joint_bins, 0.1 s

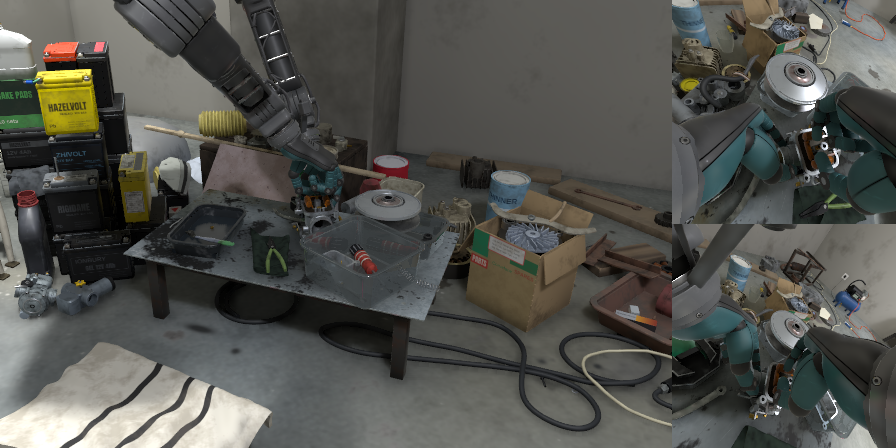R joints 48 5 -108 63 12 -57 104, 478 30 95, 0 0 -100, 100 -6 0, 4, tips 18 33 106, 18 61 107, 7 43 74, -10 40 66. L joints 57 16 -134 52 50 9 120, 476 64 59, -28 -70 -66, -89 -8 46, 17, tips 15 -24 124, 15 -67 125, 7 -45 63, -10 -43 56. Torso joints 10. Base. Camera 459 -1126 639, 4 89 -46, 100 -4 2

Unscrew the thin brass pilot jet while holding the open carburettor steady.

125 123 134 121 129 118 136 11 128 128 128 128 128 128 128 128 128 128 128 128 128 128 128 128 128 128 128 6 128 128 128 128 128 128 128 128 128 128 128 128 128 128 128 128
